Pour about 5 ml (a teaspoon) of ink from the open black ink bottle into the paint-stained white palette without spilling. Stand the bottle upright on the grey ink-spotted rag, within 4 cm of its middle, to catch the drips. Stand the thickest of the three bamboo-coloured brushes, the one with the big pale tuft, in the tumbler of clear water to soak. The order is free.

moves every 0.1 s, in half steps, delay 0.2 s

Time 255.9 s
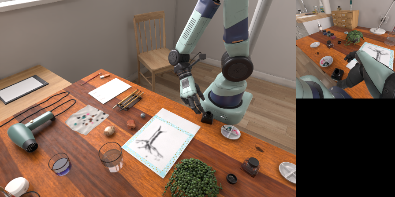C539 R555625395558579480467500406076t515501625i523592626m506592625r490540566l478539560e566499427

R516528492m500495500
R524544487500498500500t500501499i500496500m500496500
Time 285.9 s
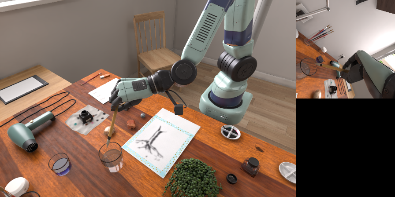C539 R470590353436575516427448455002t517531624i517553625m506544566r490542560l478541554e566499413

R498514499501498496500
R498528496500496493500
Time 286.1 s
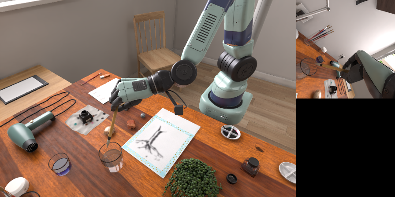C539 R470590353436575516427448455002t517531624i517553625m506544566r490542560l478541554e566499413

R496540492
R495552489501496496500
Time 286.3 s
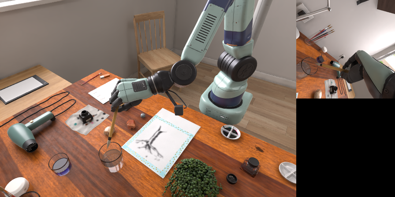C539 R470592352437576516427449454002t517531624i517553625m506544566r490542560l478541554e565499413

R493560485501498496500
R492562484
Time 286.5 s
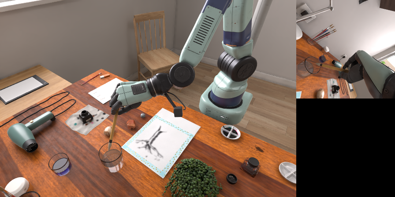C539 R469596352438577515427451453002t517531624i517553625m506544566r490542560l478541554e561501412

R491560481e435530481
R494552484
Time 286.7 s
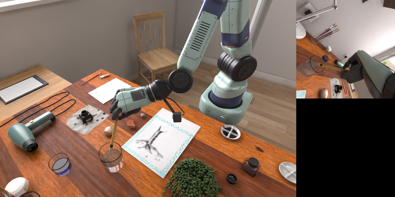C539 R469600351439578515426452453002t517531624i517553625m506544566r490542560l478541554e558502411

R495544487
R497532490
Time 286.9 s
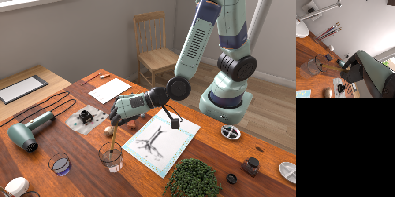C539 R468606349440578515426452453002t517531624i517553625m506544566r490542560l478541554e552504409

R497522493
R498514496
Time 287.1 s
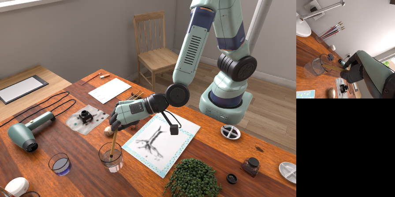C539 R468611347440578515426452453002t517531624i517553625m506544566r490542560l478541554e546508406

R500508497
hold
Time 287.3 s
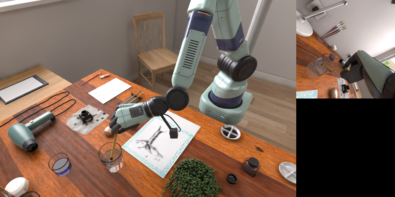C539 R467613347440578515426452453002t517531624i517553625m506544566r490542560l478541554e546508406

hold
hold
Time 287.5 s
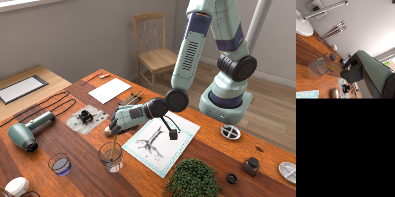C539 R467614347440578515426452453002t517531624i517553625m506544566r490542560l478541554e545509405

Rt500502499i500498499
Rt500499500i500499500
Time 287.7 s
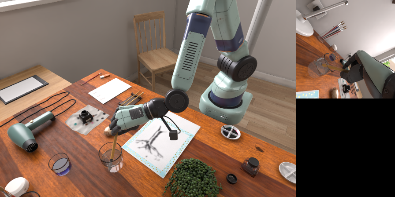C539 R467614347440578515426452453002t517531624i517553625m506544566r490542560l478541554e545509405

Rt500498500i500502500
Rt500496500i500504500
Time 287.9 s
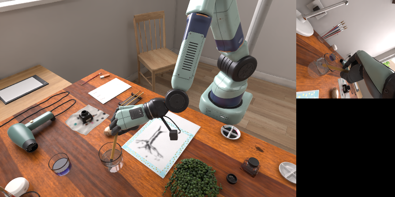C539 R467614347440578515426452453002t516531624i517553625m506544566r490542560l478541554e545509405

Rt500490500i499515500m500500502r500499502l500500501
Rt499480500i498527501m500499503r500498503l501499503
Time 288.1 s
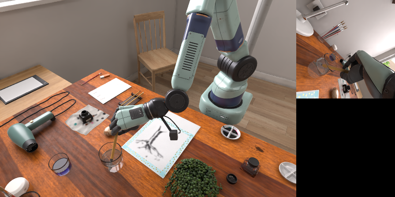C539 R467614347440578515426452453004t516530624i517553625m506544566r490542560l478541554e545509405

Ri499526501m500498504r500499505l501498503
Rt499489500i499516500m500499504l501499503
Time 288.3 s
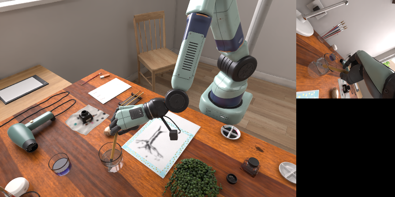C539 R467614347440578515426452453010t516526624i517558625m506544567r490542560l478541554e545509405

Rm500501504r500500502l500500502
Rm500501503r500500502l500500502
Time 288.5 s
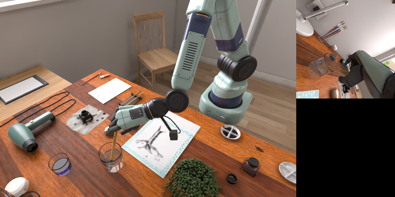C539 R467614347440578515426452453033t516513625i515578626m506543569r490540563l479539557e545509405

Rm500501502
hold
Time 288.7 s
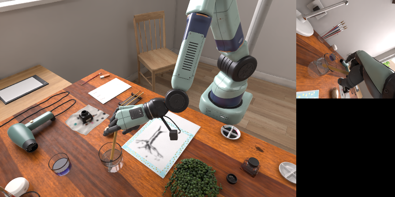C539 R467614347440578515426452453039t515509624i515583625m506543572r490540565l479539558e545509405

hold
hold
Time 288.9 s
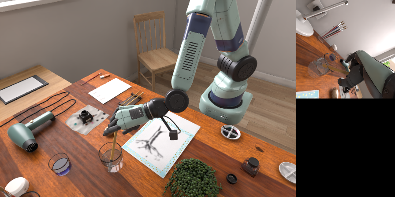C539 R467614347440578515426452453040t515509624i515584625m506543573r490540566l479539559e545509405

hold
hold
